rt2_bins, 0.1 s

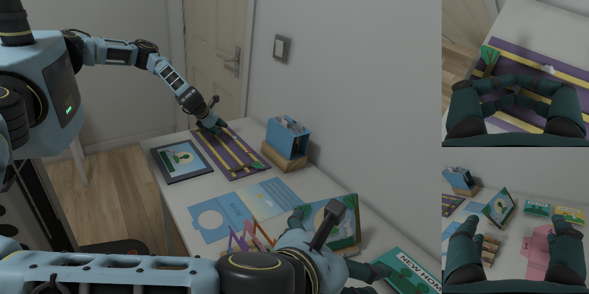R 580 -504 223, 73 45 -51, 52 -85 0, 112, tips 19 -66 131, 19 66 131, -19 66 131, -19 -66 131. L 554 209 25, 49 36 -79, 60 -80 0, 0, tips 19 7 108, 19 -7 108, -19 -9 109, -19 10 110. Base. Camera 363 -705 565, 19 81 -56, 98 -21 3

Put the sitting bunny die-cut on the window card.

0 128 128 128 128 128 128 0 128 128 128 128 128 128 128 128 128 128 128 128 118 116 129 128 128 126 255 128 128 128 128 128 128 128 128 128 128 128 128 128 128 128
